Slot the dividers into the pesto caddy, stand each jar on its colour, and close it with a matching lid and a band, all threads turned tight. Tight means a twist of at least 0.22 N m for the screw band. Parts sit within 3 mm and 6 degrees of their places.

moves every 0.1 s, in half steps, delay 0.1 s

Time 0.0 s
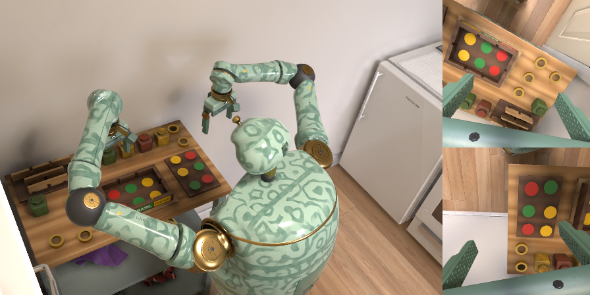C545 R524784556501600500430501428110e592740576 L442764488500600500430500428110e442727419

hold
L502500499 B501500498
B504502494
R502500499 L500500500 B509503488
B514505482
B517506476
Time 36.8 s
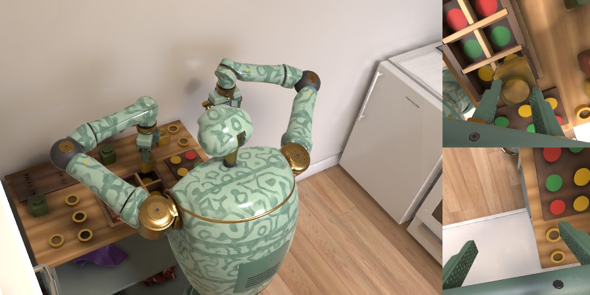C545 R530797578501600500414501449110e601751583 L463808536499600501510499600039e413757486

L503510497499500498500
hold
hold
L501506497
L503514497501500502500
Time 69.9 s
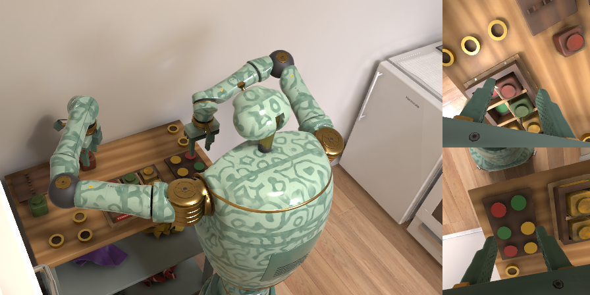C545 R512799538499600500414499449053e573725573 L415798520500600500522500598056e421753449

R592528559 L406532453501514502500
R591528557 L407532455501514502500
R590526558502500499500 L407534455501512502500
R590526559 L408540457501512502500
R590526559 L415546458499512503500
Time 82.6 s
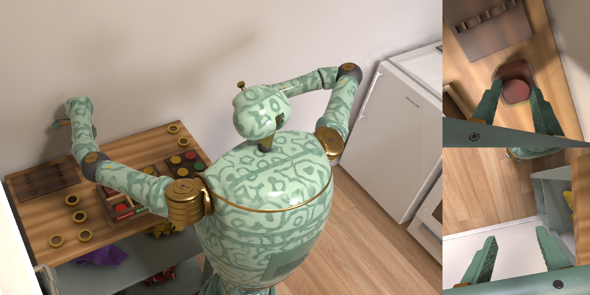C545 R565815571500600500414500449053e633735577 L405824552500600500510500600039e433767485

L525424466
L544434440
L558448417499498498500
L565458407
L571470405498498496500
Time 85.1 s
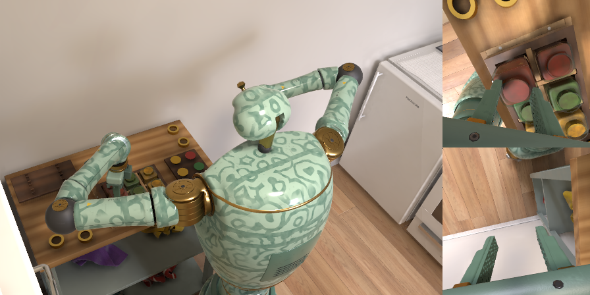C545 R565815571500600500414500449053e633736577 L443817502498600500506500600039e422759434

L502524499
L499526498
L499524498
L499520498
L500516500
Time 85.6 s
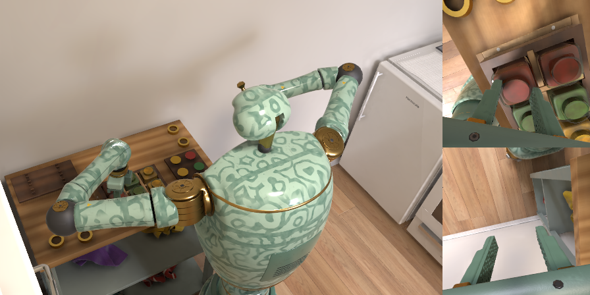C545 R565815571500600500414500449053e633736577 L443823502498600500506500600039e422761434

hold
hold
hold
L501500497501502502514
hold
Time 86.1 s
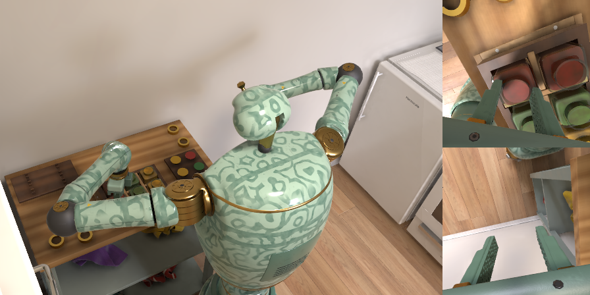C545 R565815571500600500414500449053e633736577 L443826502498600500506500600039e422762434

L501498497500500500500
L500498500
hold
hold
hold
L503478501
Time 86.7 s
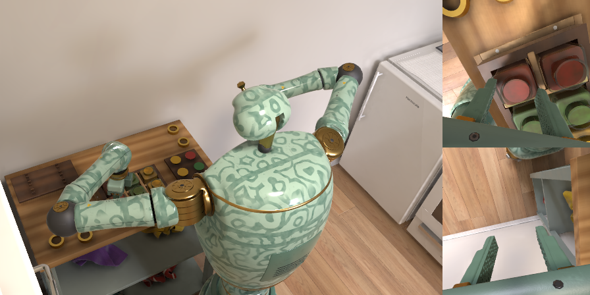C545 R565815571500600500414500449053e633736577 L443826502497600500507500600053e422762434

L509458505
L528446521
L551450537e493484561
L570462553
L580476562
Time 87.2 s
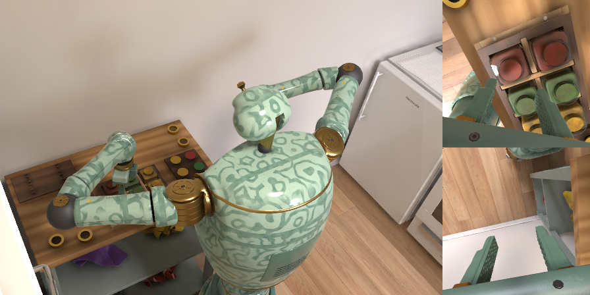C545 R565815571500600500414500449053e633736577 L448816506497600500507500600053e421760440

L586490564499500498500
L586498566
L586504566
L586508566
L585512566
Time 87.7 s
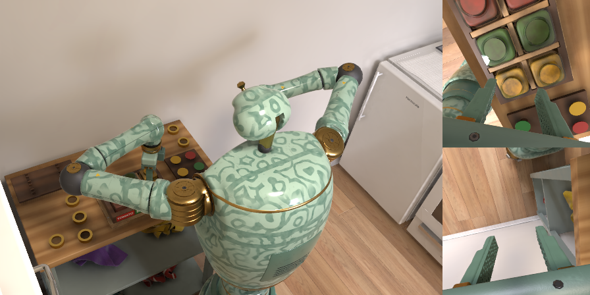C545 R565815571500600500414500449053e633736577 L470814523498600500507500600053e424759469

L585514566501500497500
L584518564
L584522564
L584528564
L581532563
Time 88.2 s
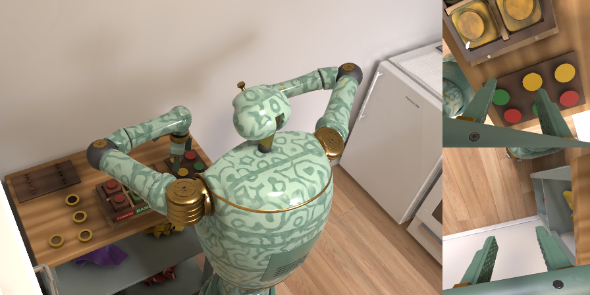C545 R565815571500600500414500449053e633736577 L492818541499600499507501600053e438762494

L575538559
L566542553e566540544
L545542535
L523538518503500497500
L508524508
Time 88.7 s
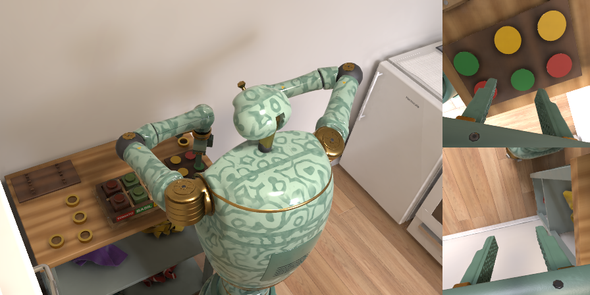C545 R565815571500600500414500449053e633735577 L510828555499600499507501600053e456769508

L501508502502500499500
hold
hold
L497516503
L496530506
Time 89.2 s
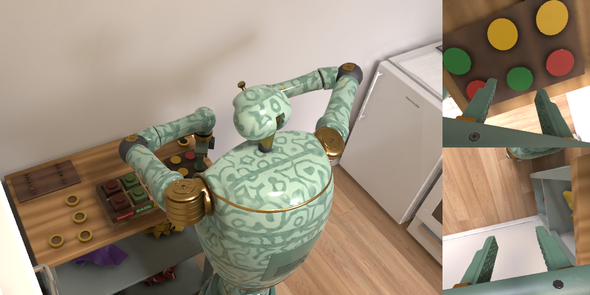C545 R565815571500600500414500449053e633735577 L511831556499600500507500600053e457772508

L498536505
L498530505
L499522503
L500512500
L501506497
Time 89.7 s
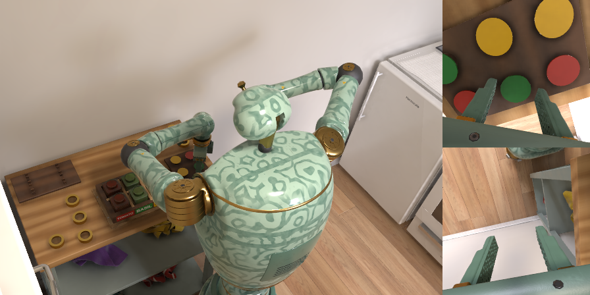C545 R565815571500600500414500449053e633735577 L510838557499600500506500600053e458777508

hold
L500500500
L500498500500500500460
L500498500500500500460
L500500500500500500461
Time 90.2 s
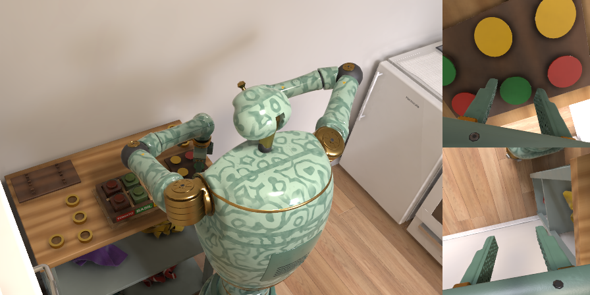C545 R565815571500600500414500449053e633735577 L510839557499600500507500600039e459777507

hold
hold
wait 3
L499478498
L497454497
L483438490
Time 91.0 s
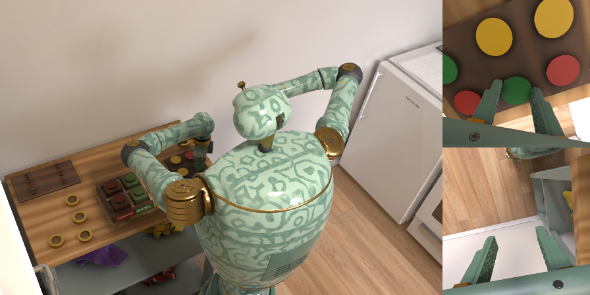C545 R565815571500600500414500449053e633735577 L510837557499600500507500600039e458776508

L463436479
L438438467
L421444457
L411450453
L406456453
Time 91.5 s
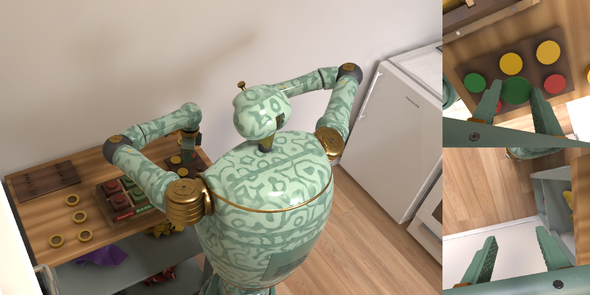C545 R565815571500600500414499449053e633735577 L496821550500600501507499600039e446766501

L405460451
L403464450e442482420
L403468450e447488416
L403472450
L401478451
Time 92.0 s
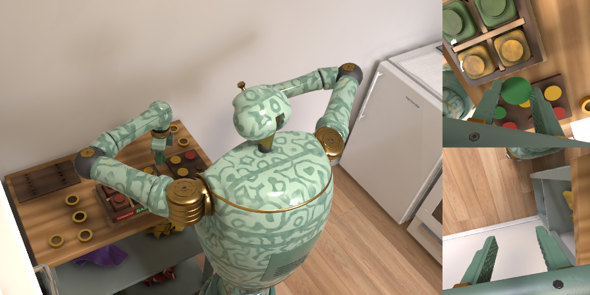C545 R565815571500600500414499449053e633736577 L472812537500600501507499600039e430760482

L401484451
L411498455
L428512463
L458526479
L483532492501500502500
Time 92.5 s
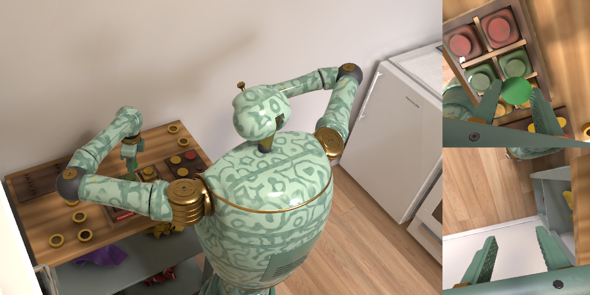C545 R565815571500600500414500449053e633736577 L450811526500600500507500600039e422759461

L497522499
hold
hold
L502500499
L502502499499500498500
L500514500500500494500
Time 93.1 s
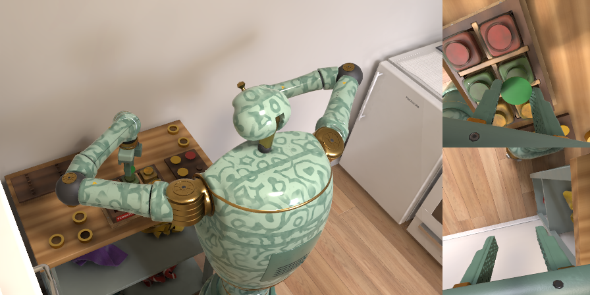C545 R565815571500600500414500449053e633736577 L449815526499600500507500600039e422761459

L501528502500500489500
L500532500500500489500
L500530500498500490500
L500520500500500494500
L502514499
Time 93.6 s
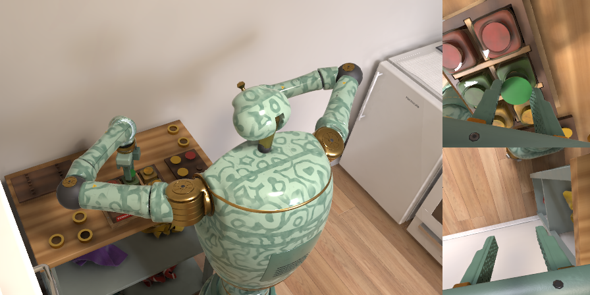C545 R565815571500600500414500449053e633736577 L449821526507600499507500600039e423765458

L500506500502500504500
L497504499500500506500
L497500499500500511500
L500500500501500513500
L502500499502500510500
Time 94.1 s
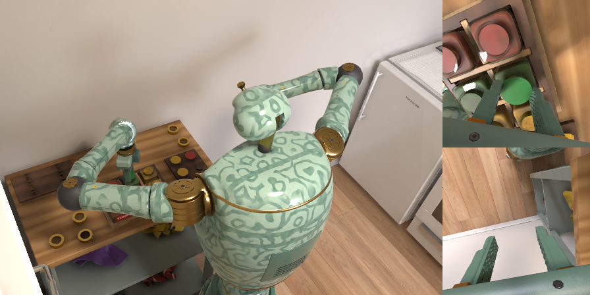C545 R565815571500600500414500449053e633736577 L448823526504600499507500600039e423766458

hold
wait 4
L502500499
hold
hold
L499500498498500501511
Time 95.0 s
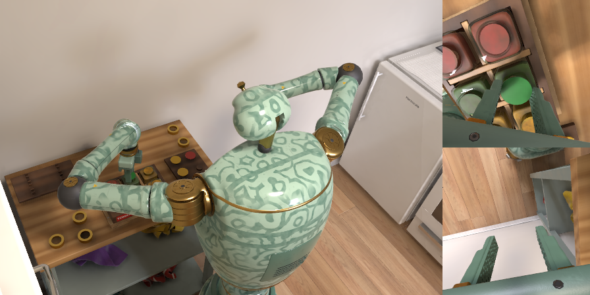C545 R565815571500600500414500449053e633736577 L449823526500600500507500600039e423766459

hold
L500500500500500500500
hold
hold
hold
L503480501
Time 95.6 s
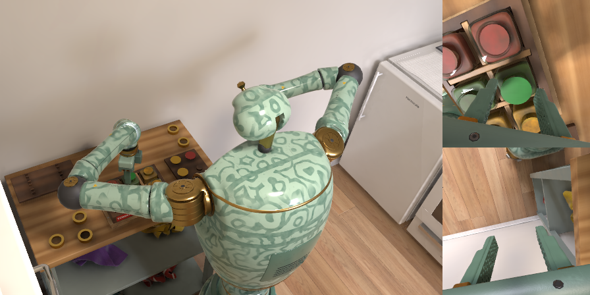C545 R565815571500600500414500449053e633736577 L448824526499600500507500600050e423766459

L509464505
L528462525
L549474544500500500503
L568492563
L575506570
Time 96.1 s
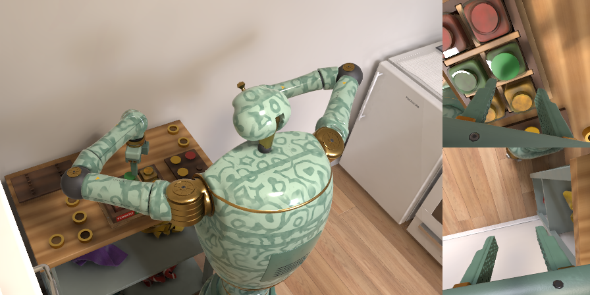C545 R565815571500600500414500449053e633736577 L455817532499600500507500600053e424763466

L579516573
L579520573
L579526573
L576530572
L570534568
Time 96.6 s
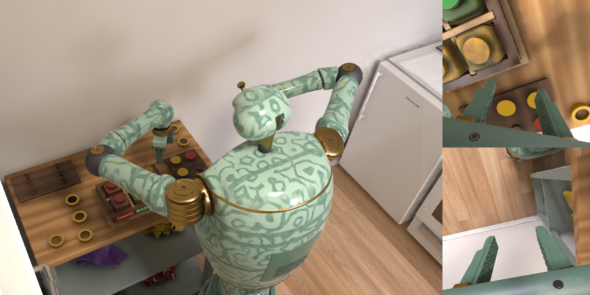C545 R565815571500600500414500449053e633736577 L476822552499600500507500600053e435765489

L562536559
L543536540
L524532520
L508520508
hold
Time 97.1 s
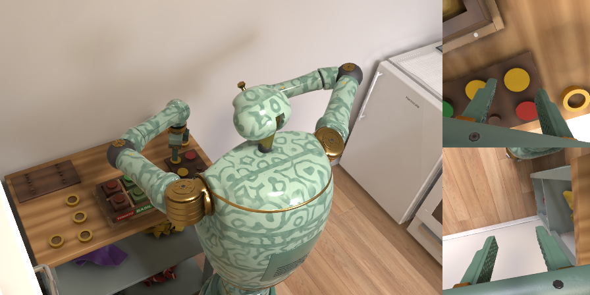C545 R565815571500600500414500449053e633736577 L487831563499600500507501600053e449771502

hold
hold
L501514497
L501528497
L499534498
L500530500
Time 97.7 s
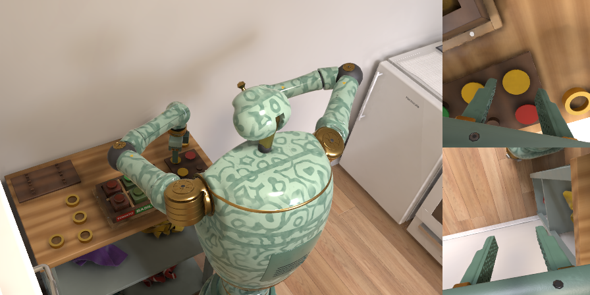C545 R565815571500600500414500449053e633736577 L487834563499600500507500600053e449774502

L500522500
L500512500
L500504500
hold
hold
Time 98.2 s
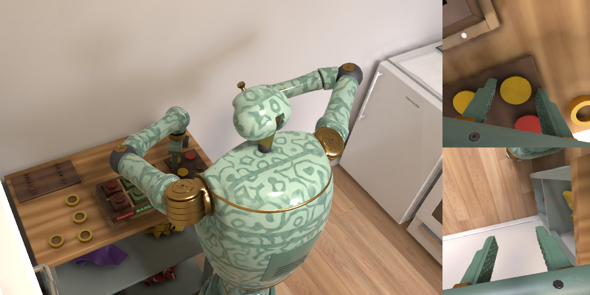C545 R565815571500600500414500449053e633736577 L487839563499600500507500600053e450777502

L502500499500500500460
L501500497500500500460
L501500497500500500461
hold
L500500500
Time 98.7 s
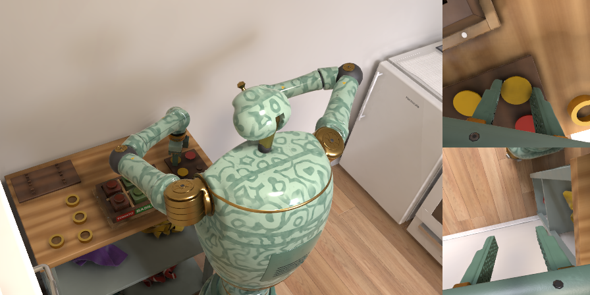C545 R565815571500600500414500449053e633736577 L487839563499600500507500600039e450777502

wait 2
L499476498
L495448493
L482422477
L468412459
L451414440
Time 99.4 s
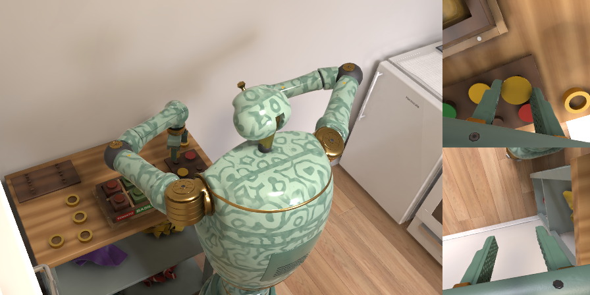C545 R565815571500600500414499449053e633736577 L485828560499600501507499600039e447771501

L439426428
L432442420
L431456419
L438474424
L447490438
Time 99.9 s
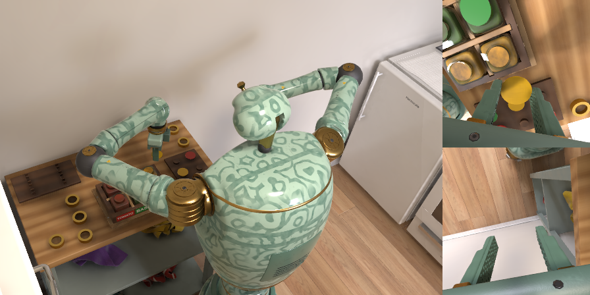C545 R565815571500600500414499449053e633736577 L469812541499600501507499600039e431760483

L468512461
L487526484
L498522496
L499508498
hold
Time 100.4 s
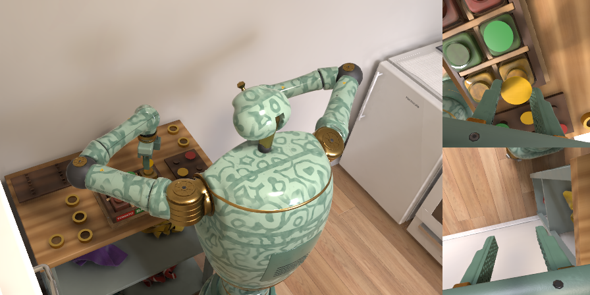C545 R565815571500600500414500449053e633736577 L463815535499600500507500600039e426761473

hold
L503514501500500494500
L506528504500500489500
L503534503499500487500
L500530500500500489500
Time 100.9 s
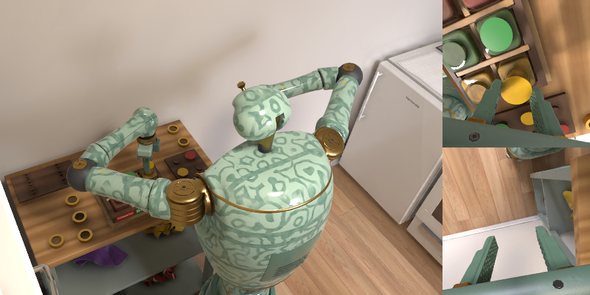C545 R565815571500600500414500449053e633736577 L464819535504600500507500600039e426763473

L499522498
L500512500
L500506500501500502500
L499504498500500506500
L499502498500500511500e503502507
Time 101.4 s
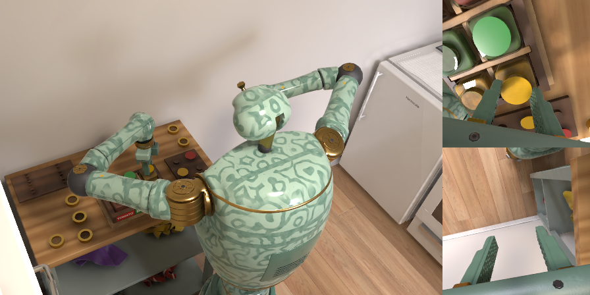C545 R565815571500600500414500449053e633736577 L464823535507600500507500600039e426767471

L500500500502500514500
hold
hold
hold
L500500500500500500511
hold
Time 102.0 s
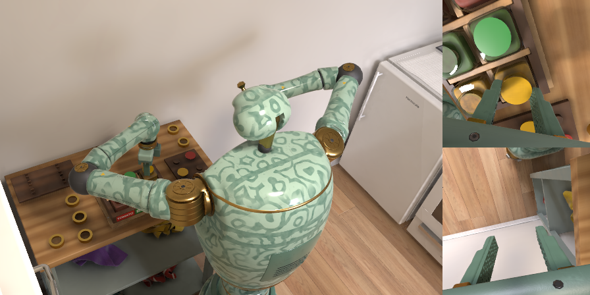C545 R565815571500600500414500449053e633736577 L464823535500600501507499600039e427767473

hold
L501498497
hold
hold
hold
L503480501498500501500
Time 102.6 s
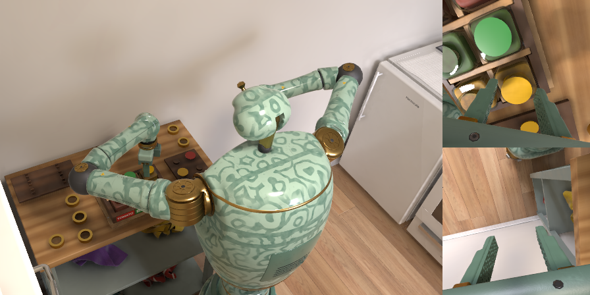C545 R565815571500600500414500449053e633736577 L464823535500600501507499600050e427767473

L510462504
L539464514
L567482524500500500503
L588508534
L597528539
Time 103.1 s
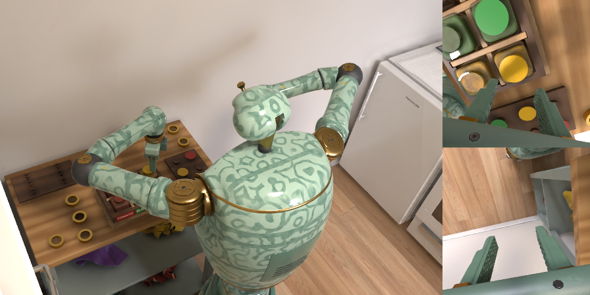C545 R565815571500600500414500449053e633736577 L471817538500600500507500600053e429763480

L596544537
L586548533
L560548523502500499500
L534540514
L513524505
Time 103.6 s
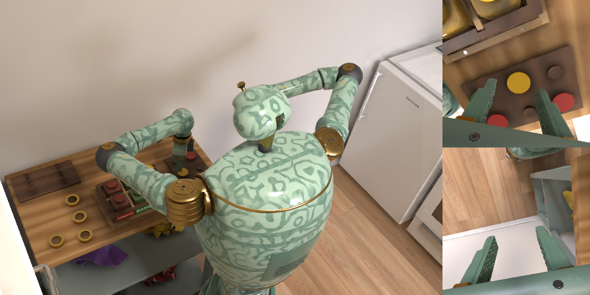C545 R565815571500600500414500449053e633736577 L493828547499600500507500600053e442769497

hold
hold
L499500498
L499502498
L502514499e505518496
L503528501
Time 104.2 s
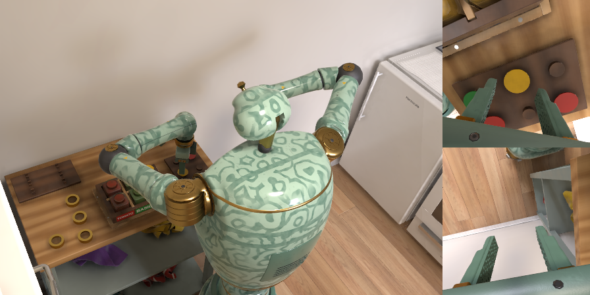C545 R565815571500600500414500449053e633736577 L494831548500600500507500600053e444772497

L503534501
L500530500
L500520500
L502512499
L500506500
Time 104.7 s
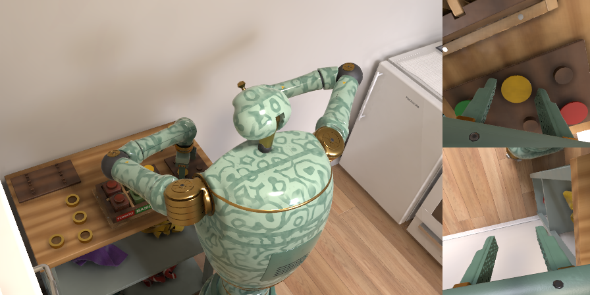C545 R565815571500600500414500449053e633735577 L495838548500600500507500600053e445777496

hold
hold
L502498499500500500460
L502498499500500500460
L502498499500500500460
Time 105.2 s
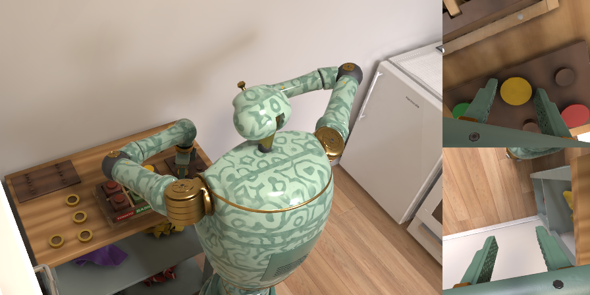C545 R565815571500600500414500449053e633735577 L495839548500600500507500600040e445778496

L499500498
hold
hold
hold
L499474498
L495448493
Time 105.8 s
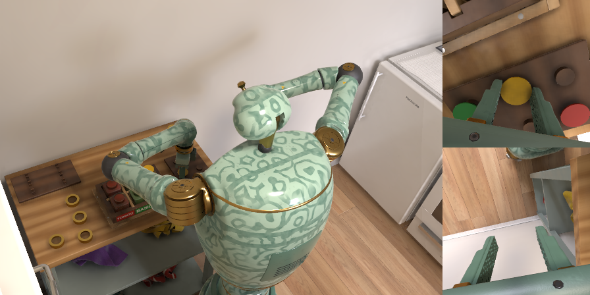C545 R565815571500600500414500449053e633735577 L495839548500600500507500600039e445778496

L482422479
L468412461
L455414441
L444426428
L435442419
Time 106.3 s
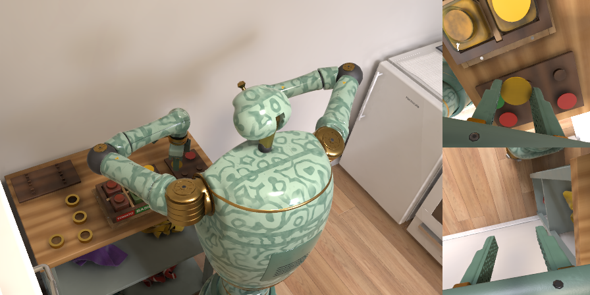C545 R565815571500600500414499449053e633735577 L487819539500600501507499600039e437765491

L433456418
L440474425
L452490438
L470512460
L487526484
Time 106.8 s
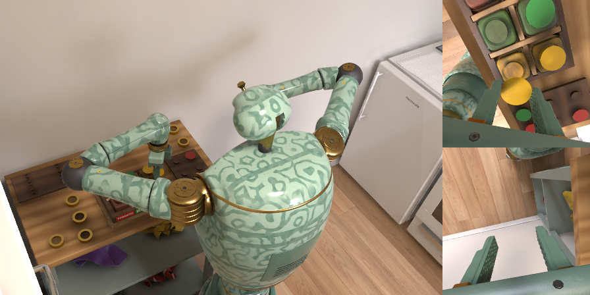C545 R565815571500600500414499449053e633735577 L473811521500600501507499600039e425758469

L498520496
hold
L501500497
hold
L500502500
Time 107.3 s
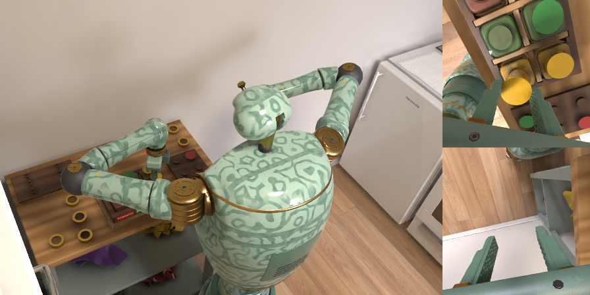C545 R565815571500600500414500449053e633735577 L472815520500600500507500600039e424760466

L502514504500500494500
L505528507498500490500
L504534505500500489500
L501530502501500491500
L499522498500500494500
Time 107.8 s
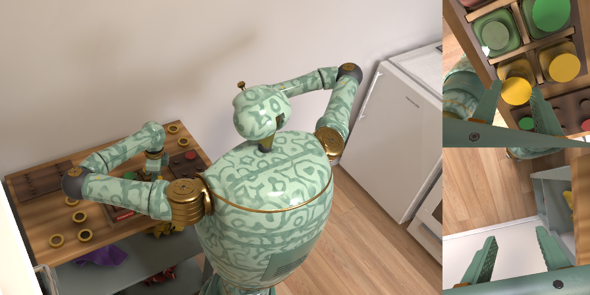C545 R565815571500600500414500449053e633735577 L473821521506600499507500600039e424764466

L499514498
L500506500501500502500
L498502501500500506500
L499502498500500511500
L501502497501500513500
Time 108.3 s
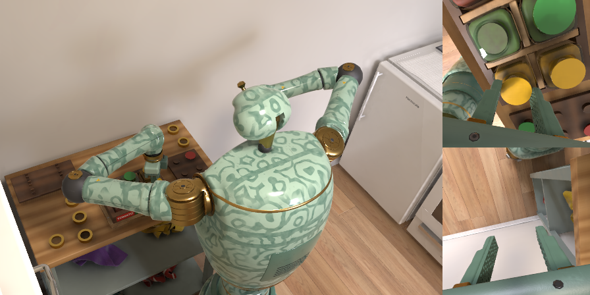C545 R565815571500600500414500449053e633735577 L472823521505600499507500600039e424766465

L501500497502500510500
hold
hold
L500500500
L500500500500500500511
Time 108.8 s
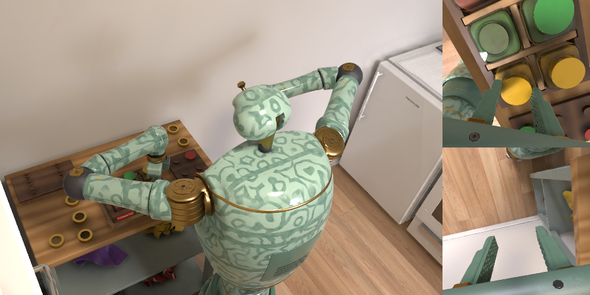C545 R565815571500600500414500449053e633735577 L472823520500600500507500600039e425765467

hold
hold
hold
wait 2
L503476501498496501500e497492503
L506452508498488501500
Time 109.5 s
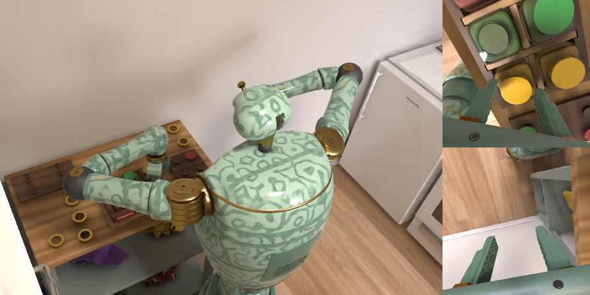C545 R565815571500600500414500449053e633735577 L472823520500600500507500600050e425765467

L520446533500470500500
L537456561500448500503
L550478583500432500500
L556500596500422500500
L557518600500416500500
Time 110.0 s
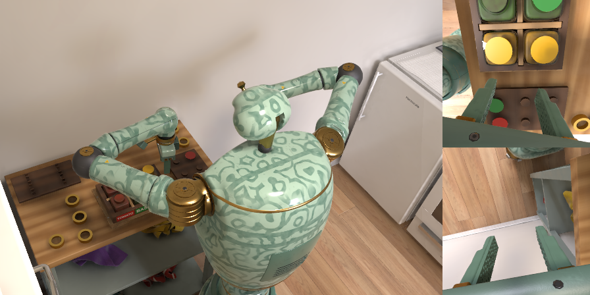C545 R565815571500600500414500449053e633735577 L480813534499600500466500594053e429758480

L558528597500412500500
L558536595502412499500
L556542596503414501500
L551546589503418501500
L547548580504426498500
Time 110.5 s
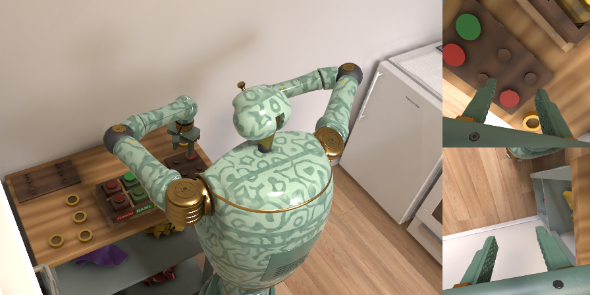C545 R565815571500600500414500449053e633736577 L495822560499600499410500544053e447757504

L532546556504444498500
L518538532502462499500
L507522512502480499500
hold
L500502500503498501500
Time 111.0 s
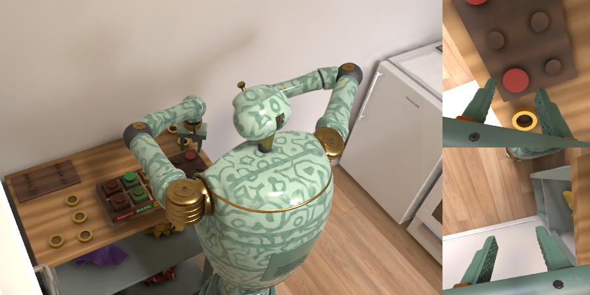C545 R565815571500600500414500449053e633736577 L501831570500600500400500507053e460761513

hold
hold
L500514500
L500530500
L500536500
